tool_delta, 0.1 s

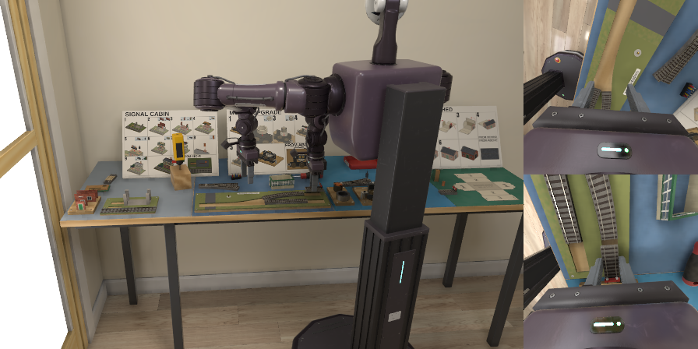R 219 746 1610, 0 100 0, -10 0 99, 29. L -46 677 1539, 1 100 0, -38 1 92, 59. Base. Camera 792, 1 40 92, 100 -1 0

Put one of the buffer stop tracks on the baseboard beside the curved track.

R500500501500500500471 L499499500 B500500500
